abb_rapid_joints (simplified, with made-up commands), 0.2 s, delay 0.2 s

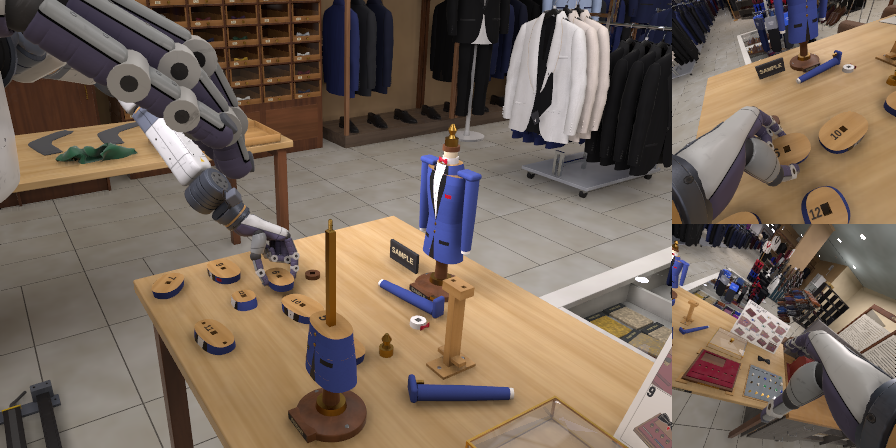R joints 112 100 -79 114 103 -65 -2, 449 -431 1367, 32 11 -94, 89 32 34, 96, tips 15 -12 123, 21 106 124, 4 106 125, -13 107 122, -28 104 102. L joints 26 77 -76 104 -10 -25 133, 446 389 877, 20 -38 -90, -89 -46 0, 28, tips 15 -16 124, 15 -75 125, 6 -44 65, -10 -41 58, -21 -40 52. Torso joints 856. Camera 551 -670 1458, 1 92 -40, 100 -1 0
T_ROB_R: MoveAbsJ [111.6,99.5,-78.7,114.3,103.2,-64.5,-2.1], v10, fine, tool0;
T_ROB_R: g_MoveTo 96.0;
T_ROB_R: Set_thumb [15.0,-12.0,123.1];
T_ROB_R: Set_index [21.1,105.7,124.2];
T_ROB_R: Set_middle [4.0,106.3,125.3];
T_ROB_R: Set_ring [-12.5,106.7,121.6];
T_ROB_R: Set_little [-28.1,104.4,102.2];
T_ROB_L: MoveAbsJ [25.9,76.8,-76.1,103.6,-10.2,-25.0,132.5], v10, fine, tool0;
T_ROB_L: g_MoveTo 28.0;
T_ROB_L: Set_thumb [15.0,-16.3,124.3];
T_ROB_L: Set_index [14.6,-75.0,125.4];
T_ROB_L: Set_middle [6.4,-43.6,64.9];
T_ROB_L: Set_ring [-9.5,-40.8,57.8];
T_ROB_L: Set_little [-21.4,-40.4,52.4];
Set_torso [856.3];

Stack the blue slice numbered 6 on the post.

T_ROB_R: MoveAbsJ [111.6,99.5,-78.7,114.2,103.2,-64.5,-2.1], v10, fine, tool0;
T_ROB_R: Set_thumb [14.9,-12.0,123.1];
T_ROB_L: MoveAbsJ [34.4,78.1,-76.1,117.1,7.2,-37.8,118.5], v300, fine, tool0;
T_ROB_L: g_MoveTo 13.3;
T_ROB_L: Set_thumb [16.3,-37.8,120.3];
T_ROB_L: Set_index [17.2,-54.4,120.6];
T_ROB_L: Set_middle [6.4,-44.6,62.9];
T_ROB_L: Set_ring [-10.5,-41.8,56.8];
T_ROB_L: Set_little [-21.1,-40.5,52.0];
